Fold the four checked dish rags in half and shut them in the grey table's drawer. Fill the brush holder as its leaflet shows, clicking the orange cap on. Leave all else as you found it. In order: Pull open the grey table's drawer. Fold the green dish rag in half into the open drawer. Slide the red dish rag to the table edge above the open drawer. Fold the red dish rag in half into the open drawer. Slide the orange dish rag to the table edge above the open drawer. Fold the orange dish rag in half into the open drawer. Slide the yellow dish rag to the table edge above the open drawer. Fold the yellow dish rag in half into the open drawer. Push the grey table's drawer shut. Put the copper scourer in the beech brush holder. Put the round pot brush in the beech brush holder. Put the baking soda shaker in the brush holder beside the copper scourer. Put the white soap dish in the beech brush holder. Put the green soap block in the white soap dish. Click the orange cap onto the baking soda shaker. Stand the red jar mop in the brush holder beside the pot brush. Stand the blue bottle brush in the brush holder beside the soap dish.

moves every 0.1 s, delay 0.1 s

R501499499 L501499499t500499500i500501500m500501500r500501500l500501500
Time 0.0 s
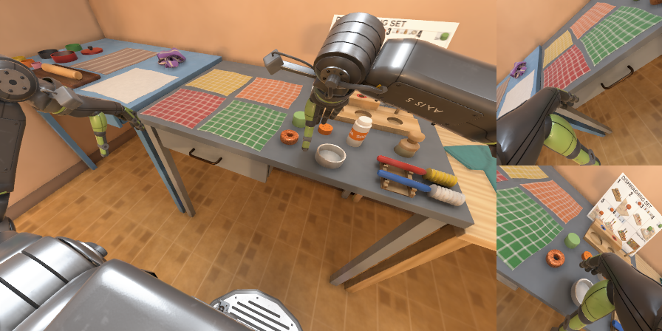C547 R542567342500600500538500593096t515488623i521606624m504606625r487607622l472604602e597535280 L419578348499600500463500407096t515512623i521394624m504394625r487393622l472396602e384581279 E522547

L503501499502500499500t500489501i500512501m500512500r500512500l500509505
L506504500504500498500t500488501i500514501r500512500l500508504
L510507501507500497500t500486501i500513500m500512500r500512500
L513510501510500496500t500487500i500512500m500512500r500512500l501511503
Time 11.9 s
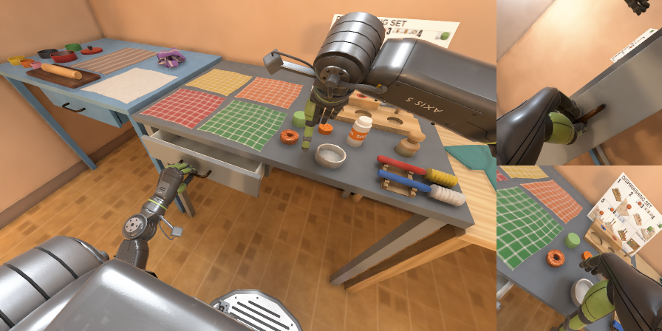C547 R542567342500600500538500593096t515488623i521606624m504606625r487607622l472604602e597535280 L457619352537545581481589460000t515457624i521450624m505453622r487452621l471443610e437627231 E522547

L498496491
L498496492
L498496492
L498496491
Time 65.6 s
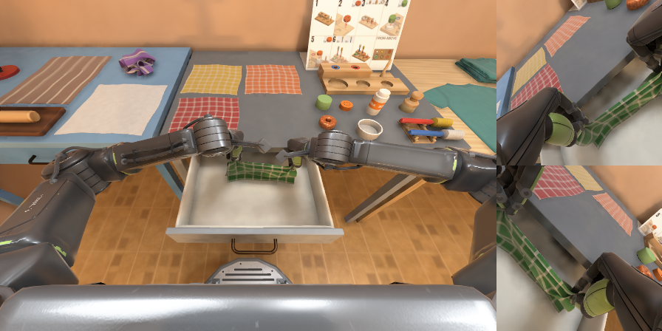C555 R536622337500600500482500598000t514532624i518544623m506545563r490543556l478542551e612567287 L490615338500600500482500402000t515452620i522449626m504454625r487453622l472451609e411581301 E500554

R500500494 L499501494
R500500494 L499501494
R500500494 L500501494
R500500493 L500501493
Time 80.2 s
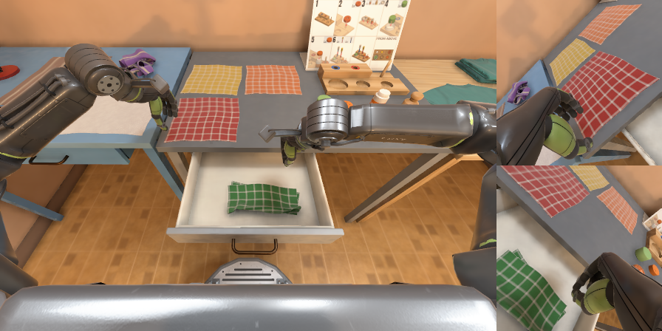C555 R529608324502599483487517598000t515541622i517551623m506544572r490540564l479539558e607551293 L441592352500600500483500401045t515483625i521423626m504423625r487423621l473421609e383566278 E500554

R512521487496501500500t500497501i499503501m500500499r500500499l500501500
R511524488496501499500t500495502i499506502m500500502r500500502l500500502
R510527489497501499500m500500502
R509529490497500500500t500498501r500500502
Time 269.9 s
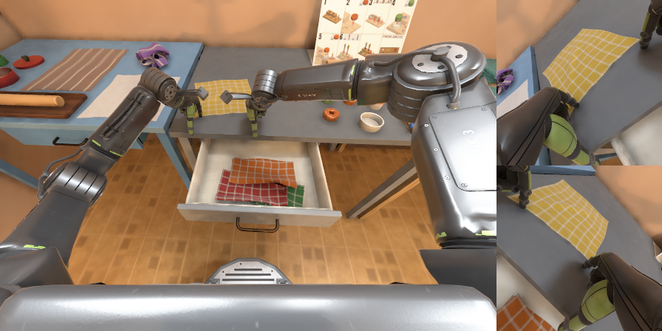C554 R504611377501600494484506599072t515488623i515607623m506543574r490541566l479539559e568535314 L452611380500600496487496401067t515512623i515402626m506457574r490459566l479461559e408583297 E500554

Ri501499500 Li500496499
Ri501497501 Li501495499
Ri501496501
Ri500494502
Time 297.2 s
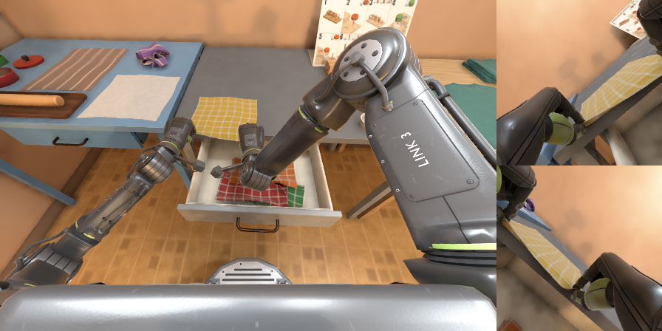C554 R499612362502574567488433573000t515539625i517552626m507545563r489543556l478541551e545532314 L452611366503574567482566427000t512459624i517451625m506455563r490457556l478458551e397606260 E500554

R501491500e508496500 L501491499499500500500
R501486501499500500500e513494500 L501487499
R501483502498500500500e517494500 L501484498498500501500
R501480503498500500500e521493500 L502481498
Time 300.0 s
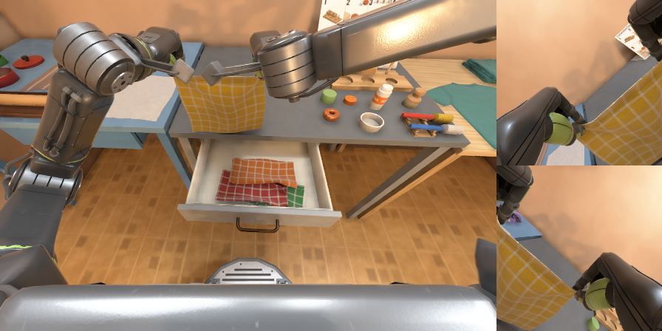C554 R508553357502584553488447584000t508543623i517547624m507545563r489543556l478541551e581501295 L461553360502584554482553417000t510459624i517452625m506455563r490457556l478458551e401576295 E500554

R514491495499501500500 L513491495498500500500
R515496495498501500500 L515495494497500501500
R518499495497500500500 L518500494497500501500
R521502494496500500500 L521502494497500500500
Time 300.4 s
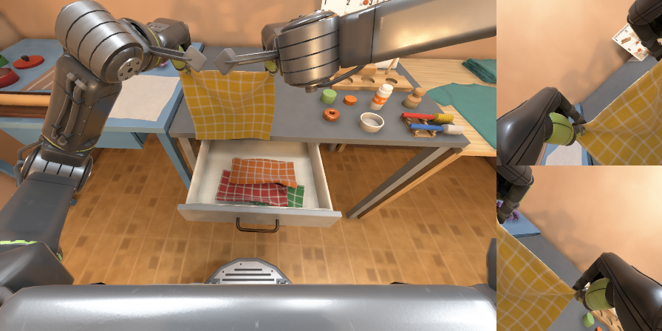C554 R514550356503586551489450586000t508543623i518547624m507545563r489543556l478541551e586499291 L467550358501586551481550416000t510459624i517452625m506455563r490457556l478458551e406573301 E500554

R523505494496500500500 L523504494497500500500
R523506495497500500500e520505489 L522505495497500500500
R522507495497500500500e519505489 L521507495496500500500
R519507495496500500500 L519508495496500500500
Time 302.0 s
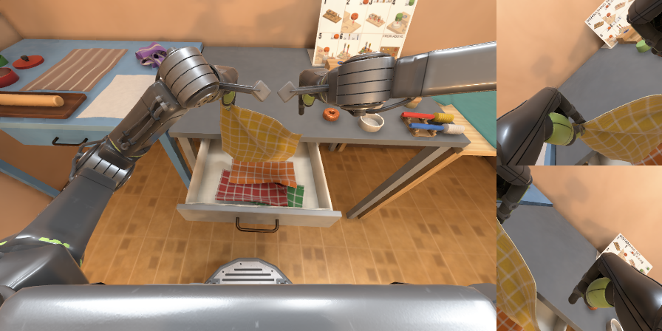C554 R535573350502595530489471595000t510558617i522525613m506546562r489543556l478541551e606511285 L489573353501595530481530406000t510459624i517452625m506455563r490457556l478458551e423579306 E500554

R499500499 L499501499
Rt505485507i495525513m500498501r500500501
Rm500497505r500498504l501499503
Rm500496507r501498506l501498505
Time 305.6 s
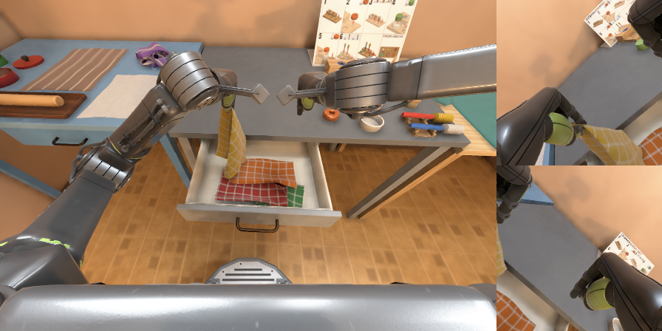C554 R535574350501596529489471595000t508552619i520539621m506544567r490541559l479541553e605511285 L488574353501595530481530406000t510459624i517452625m506455563r490457556l478458551e422580305 E500554

Rr499501499l500500499 L499496499t508472487i505527485
Rm500500501r499500501l500499501 L499494499501500500500t508474488i505525486
Rm500500502r500500502l500499502 L500491498502500500500t508475489i505524487
Ri500502500r500500502 L500488497503500500500t508476490
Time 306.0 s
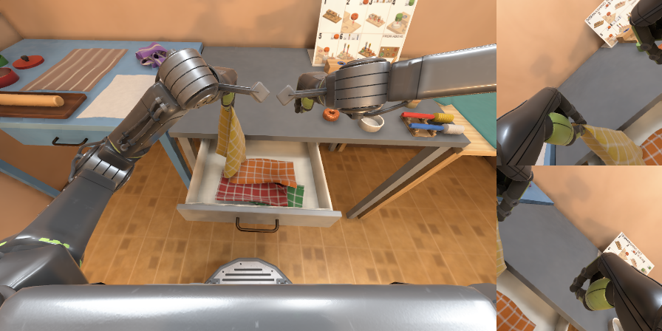C554 R535574350501596529489471595000t510547622i522547624m506544566r490542558l478541553e605511285 L488573353501595531481530407000t510459624i517451625m506455563r490457556l478458551e422579305 E500554

Rm500500502 L499486497503500500500i505523488
Rr500500501l501500501 L499485497504500500500
L499485496504500500500t508477491
Rt502499501 L499485495504500500500i505522489
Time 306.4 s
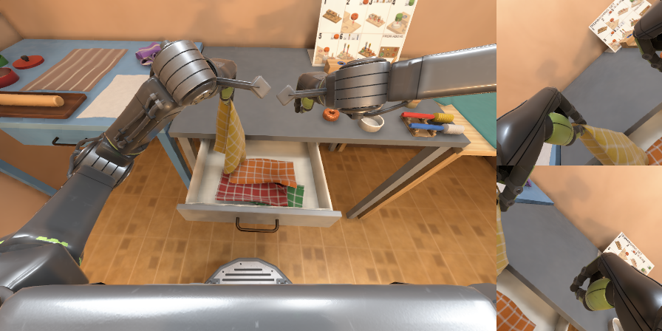C554 R535574350501596529489471595000t510546622i522548624m506544568r490541560l479540554e605511285 L488567352501593536481535408000t509459624i517451625m506455563r490457556l478458551e423577307 E500554

Ri499500500 L499485495504501500500
L498485495504502500500
L498486494505503501500
L498486492505505503500
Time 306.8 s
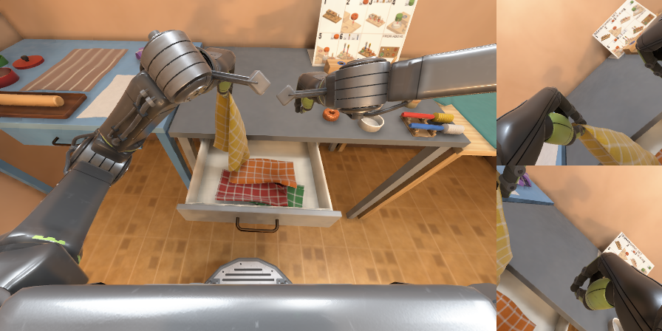C554 R535574350501596529489471595000t510546622i521548624m506544568r490541560l479540555e605511285 L488561350502591541479541411000t509459624i517451625m506455563r490457556l478458551e423575308 E500554

L498486491505506503500t508478491i504522489
L498486491505507503500
L499488491505507503500
L498489490504506503500
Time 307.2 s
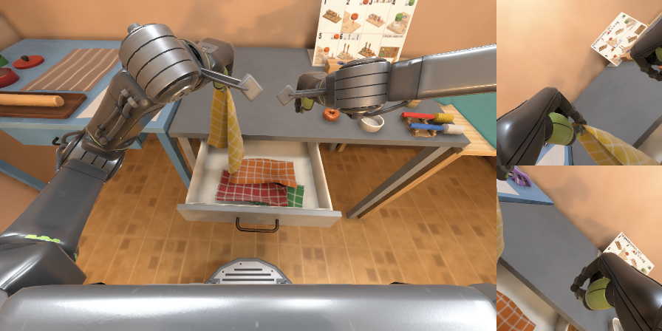C554 R535574350501596529489471595000t510546622i521548624m506544568r490541560l479540555e605511285 L487555347501588548469546417000t510459624i518451625m506455563r490457556l478458551e420572308 E500554

L498491491503505502500
Rt502499501 L499493493503504502500
L499496496
hold
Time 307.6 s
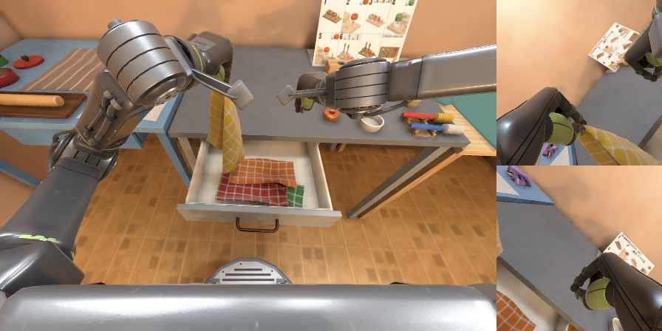C554 R535574351501596529489471595000t510546622i521548624m506544568r490541560l479540555e605511285 L487552345502585552462549421000t510459624i518451625m506455563r490457556l478458551e418570308 E500554

hold
Ri501500500
hold
Rt501497501i501503502m500499501
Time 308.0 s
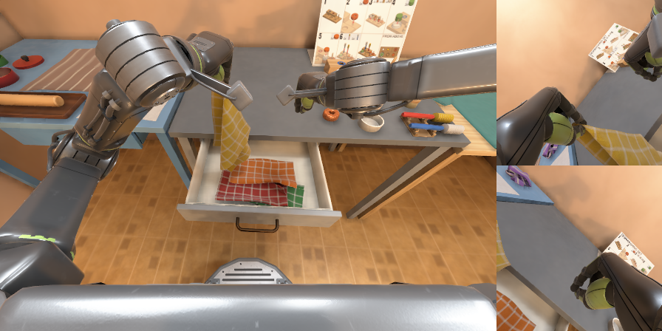C554 R535574351501596529489471595000t510546622i522548624m506544568r490541560l479540555e605511285 L487552345502585552462549421000t510459624i518451625m506455563r490457556l478458551e418570308 E500554

Rt499485504i500513504m500498512r500500501
Rt499470505i503532505m499506534r500500502l500500501
Rt502454501i504549499m499543552r500498503l500500502
Rt503457496m501557541r500498504
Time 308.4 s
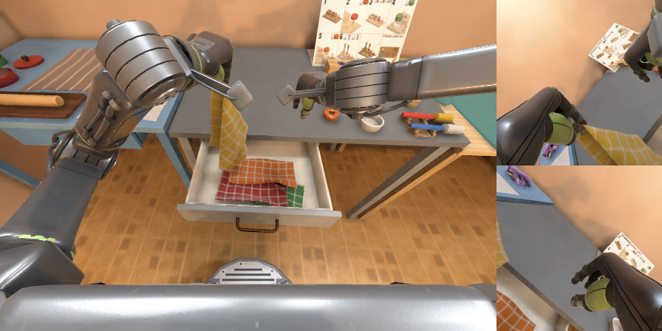C554 R535574351501596529489471595020t509524627i524573630m505545595r490541562l479540555e605511285 L487552345502585552462549421000t510459624i518451625m506455563r490457556l478458551e418570308 E500554

Rt504471495i501520496l500500502
Ri500512497m501522502r500500502
Ri499509497m500512500l500500502
Ri499505498r500501501
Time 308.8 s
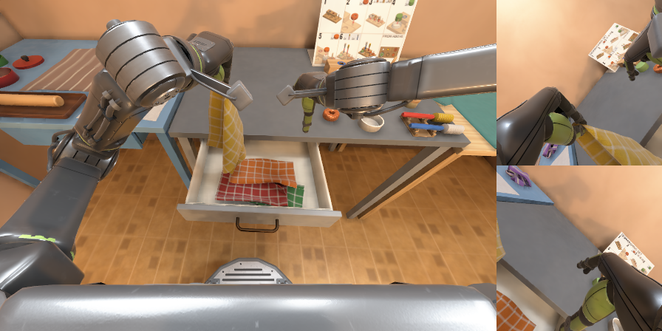C554 R535574351501596529489471595096t513488623i526603625m506600625r490540565l479540558e605511285 L487552345502585552462549421000t510459624i518451625m506455563r490457556l478458551e418570308 E500554

Rt501500500l500499501
Rt501500500
hold
Rt501500500i499500500l501500501
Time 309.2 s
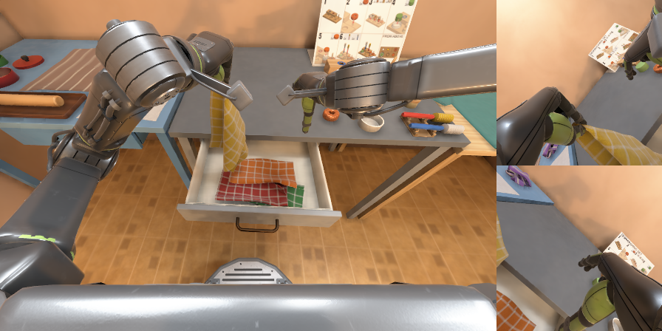C554 R535574351501596529489471595096t514488623i525606624m506606625r490540566l478539559e605511285 L487552345502585552462549421000t510459624i518451625m506455563r490457556l478458551e418570308 E500554

hold
hold
hold
hold
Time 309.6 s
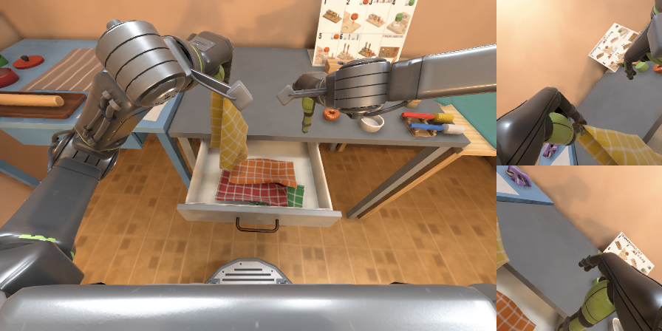C554 R535574351501596529489471595096t515488623i524606624m506606625r490540566l479539560e605511285 L487552345502585552462549421000t510459624i518451625m506455563r490457556l478458551e418570308 E500554

hold
hold
hold
hold
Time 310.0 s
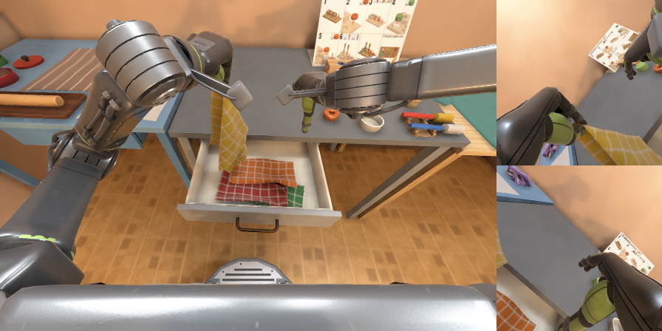C554 R535574351501596529489471595096t515488623i524606624m506606625r490540566l479539560e605511285 L487552345502585552462549421000t510459624i518451625m506455563r490457556l478458551e418570308 E500554

hold
hold
hold
hold
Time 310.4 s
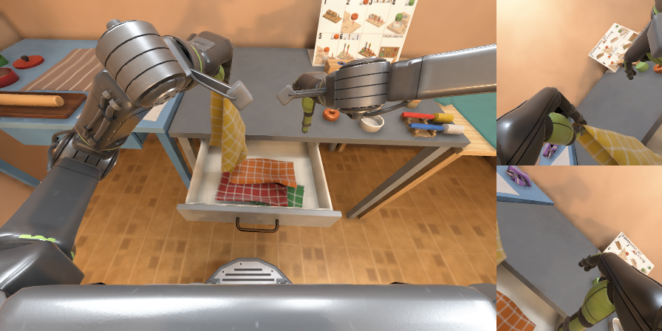C554 R535574351501596529489471595096t515488623i524606624m506606625r490540566l479539560e605511285 L487552345502585552462549421000t510459624i518451625m506455563r490457556l478458551e418570308 E500554

hold
hold
hold
hold
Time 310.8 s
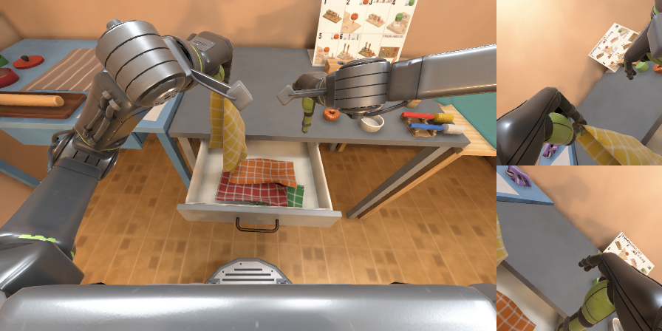C554 R535574351501596529489471595096t515488623i524606624m506606625r490540566l479539560e605511285 L487552345502585552462549421000t510459624i518451625m506455563r490457556l478458551e418570308 E500554

hold
hold
hold
hold
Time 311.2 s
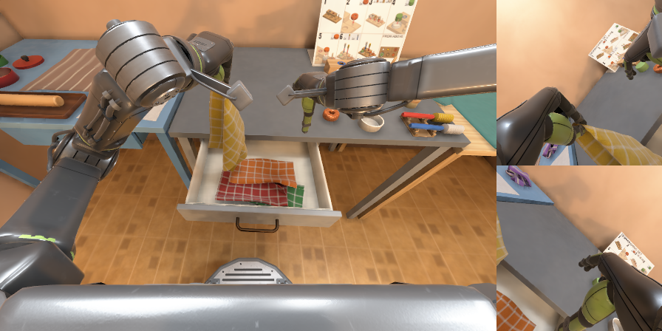C554 R535574351501596529489471595096t515488623i524606624m506606625r490540566l479539560e605511285 L487552345502585552462549421000t510459624i518451625m506455563r490457556l478458551e418570308 E500554

hold
hold
hold
hold
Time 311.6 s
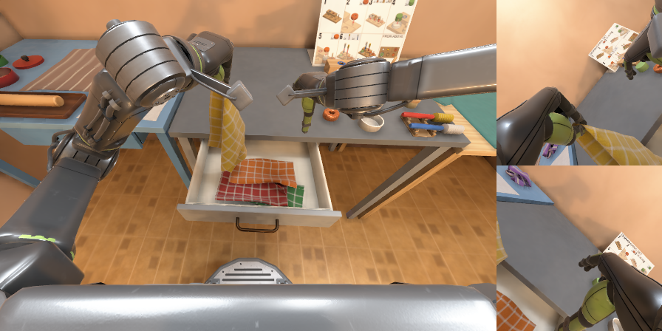C554 R535574351501596529489471595096t515488623i524606624m506606625r490540566l479539560e605511285 L487552345502585552462549421000t510459624i518451625m506455563r490457556l478458551e418570308 E500554

hold
hold
hold
hold
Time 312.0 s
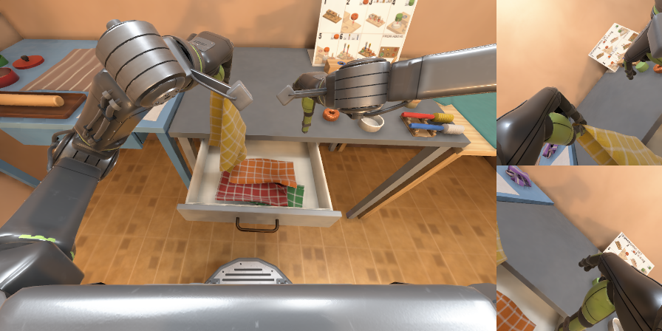C554 R535574351501596529489471595096t515488623i524606624m506606625r490540566l479539560e605511285 L487552345502585552462549421000t510459624i518451625m506455563r490457556l478458551e418570308 E500554

hold
hold
hold
hold
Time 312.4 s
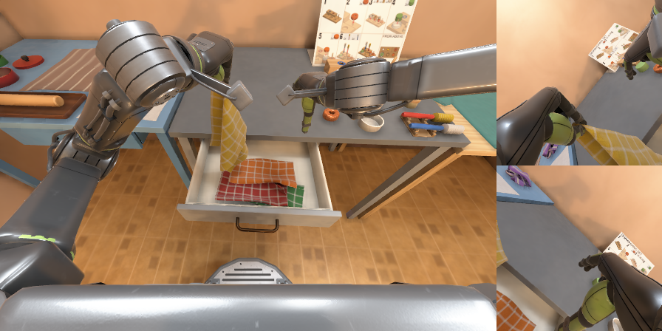C554 R535574351501596529489471595096t515488623i524606624m506606625r490540566l479539560e605511285 L487552345502585552462549421000t510459624i518451625m506455563r490457556l478458551e418570308 E500554

hold
hold
hold
hold
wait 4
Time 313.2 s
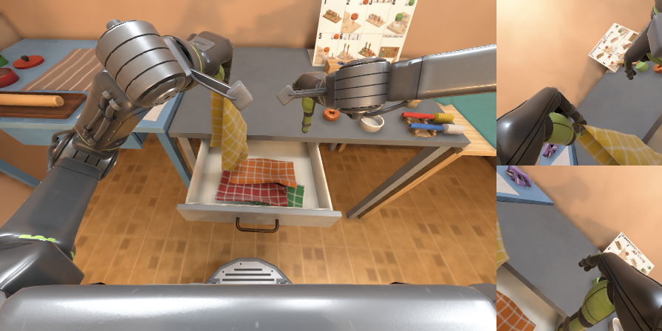C554 R535574351501596529489471595096t515488623i524606624m506606625r490540566l479539560e605511285 L487552345502585552462549421000t510459624i518451625m506455563r490457556l478458551e418570308 E500554

hold
hold
hold
hold
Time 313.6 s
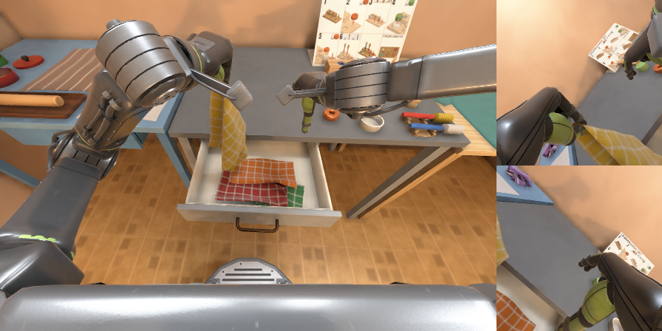C554 R535574351501596529489471595096t515488623i524606624m506606625r490540566l479539560e605511285 L487552345502585552462549421000t510459624i518451625m506455563r490457556l478458551e418570308 E500554

hold
hold
hold
hold
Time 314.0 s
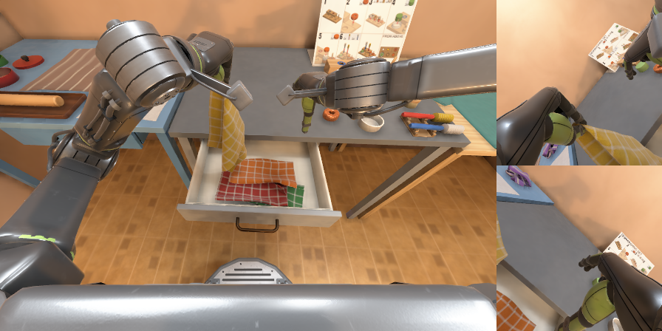C554 R535574351501596529489471595096t515488623i524606624m506606625r490540566l479539560e605511285 L487552345502585552462549421000t510459624i518451625m506455563r490457556l478458551e418570308 E500554

hold
hold
hold
hold
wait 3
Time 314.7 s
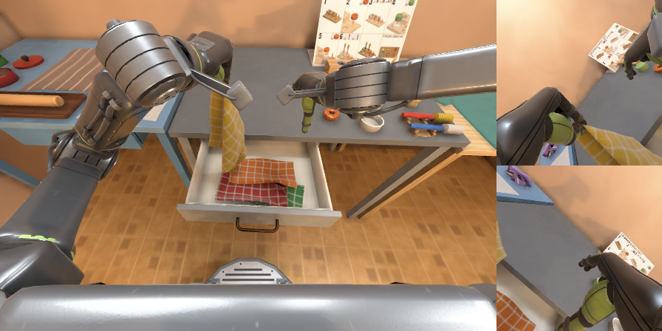C554 R535574351501596529489471595096t515488623i524606624m506606625r490540566l479539560e605511285 L487552345502585552462549421000t510459624i518451625m506455563r490457556l478458551e418570308 E500554

hold
hold
hold
hold
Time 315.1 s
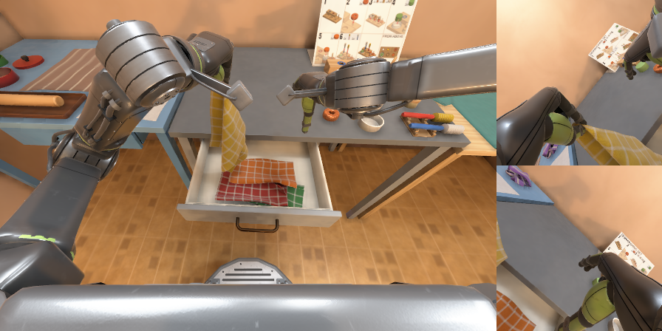C554 R535574351501596529489471595096t515488623i524606624m506606625r490540566l479539560e605511285 L487552345502585552462549421000t510459624i518451625m506455563r490457556l478458551e418570308 E500554

hold
hold
hold
hold
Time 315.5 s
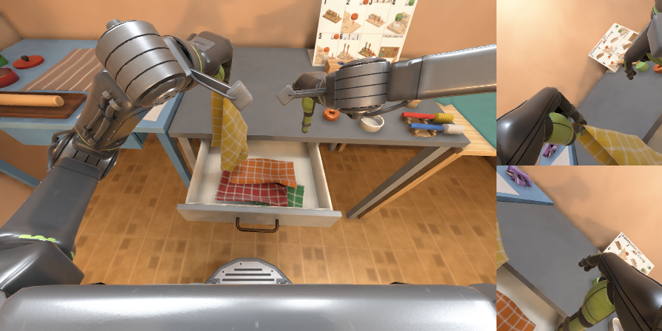C554 R535574351501596529489471595096t515488623i524606624m506606625r490540566l479539560e605511285 L487552345502585552462549421000t510459624i518451625m506455563r490457556l478458551e418570308 E500554

hold
hold
hold
hold
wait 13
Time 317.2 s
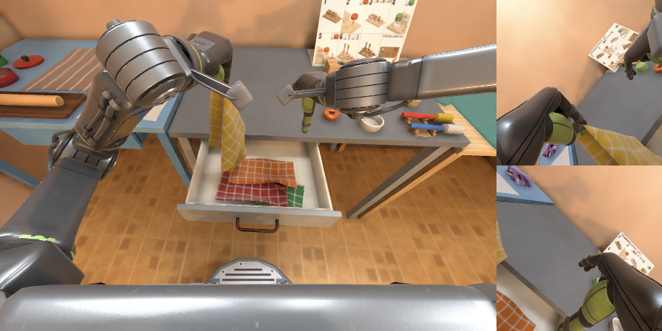C554 R535574351501596529489471595096t515488623i524606624m506606625r490540566l479539560e605511285 L487552345502585552462549421000t510459624i518451625m506455563r490457556l478458551e418570308 E500554

hold
hold
hold
hold
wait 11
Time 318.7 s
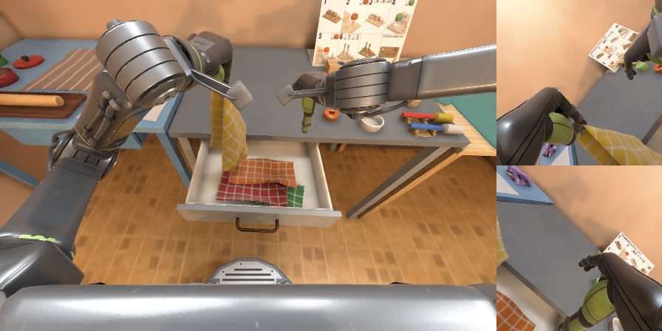C554 R535574351501596529489471595096t515488623i524606624m506606625r490540566l479539560e605511285 L487552345502585552462549421000t510459624i518451625m506455563r490457556l478458551e418570308 E500554

hold
hold
hold
hold
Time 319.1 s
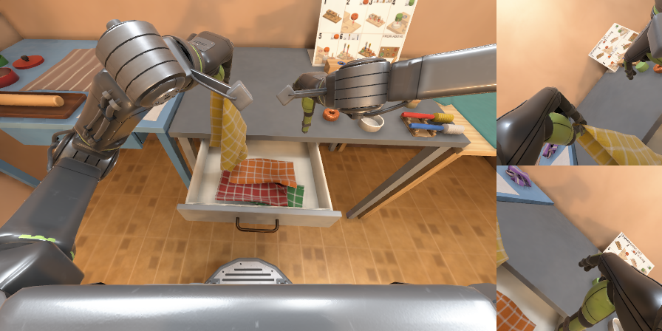C554 R535574351501596529489471595096t515488623i524606624m506606625r490540566l479539560e605511285 L487552345502585552462549421000t510459624i518451625m506455563r490457556l478458551e418570308 E500554

hold
hold
hold
hold
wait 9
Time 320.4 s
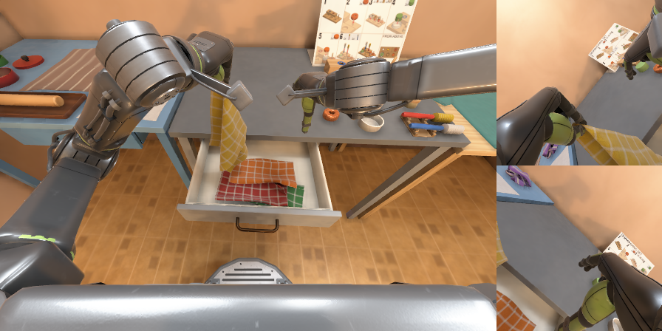C554 R535574351501596529489471595096t515488623i524606624m506606625r490540566l479539560e605511285 L487552345502585552462549421000t510459624i518451625m506455563r490457556l478458551e418570308 E500554

hold
hold
hold
hold
